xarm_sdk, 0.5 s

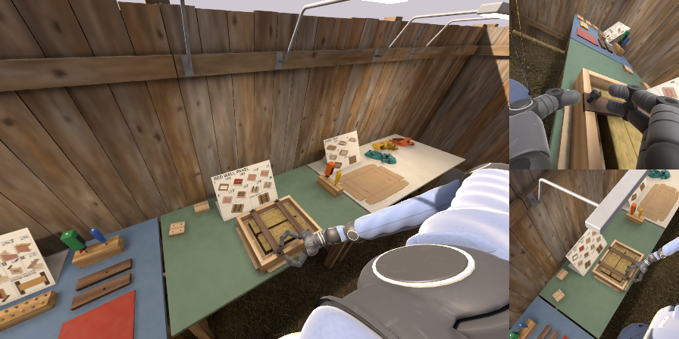R 444 -369 108, 33 89 -32, 88 -17 44, 41, tips 0 -33 158, 15 31 160, -15 31 160. Base. Camera 130 -52 931, 71 -37 -60, -47 -88 0
arm.set_servo_cartesian([444.4, -369.4, 108.0, 126.2, -57.1, 128.3])
arm.set_gripper_position(228)
arm.move_thumb(0.0, -32.6, 158.3)
arm.move_index(15.2, 30.8, 160.0)
arm.move_middle(-15.2, 30.8, 160.3)
base.move(0.0, 0.0, 0.0)

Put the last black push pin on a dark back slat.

arm.set_servo_cartesian([441.8, -378.4, 136.5, 140.1, -46.0, 123.9])
arm.set_gripper_position(229)
arm.move_thumb(0.0, -32.3, 158.4)
arm.move_middle(-15.2, 31.1, 160.2)
